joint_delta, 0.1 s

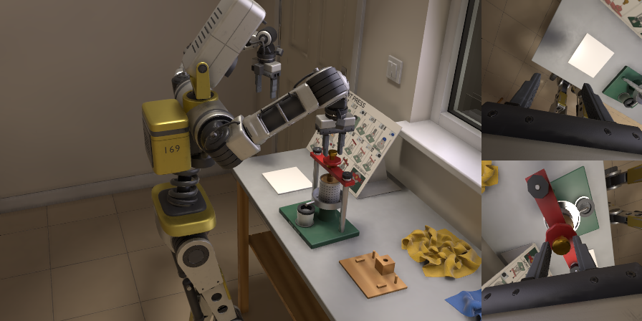R joints 128 18 -128 97 -54 66 153, 440 -83 271, 0 0 -100, -100 8 0, 37. L joints 96 73 -74 113 -80 109 62, 370 335 322, 0 0 -100, 35 -94 0, 68. Torso joints 465. Base. Camera -305 -1435 1074, 27 83 -48, 95 -31 -1

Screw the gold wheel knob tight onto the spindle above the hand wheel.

R481514527500474519355500 L500499500500500500501500 B500500500
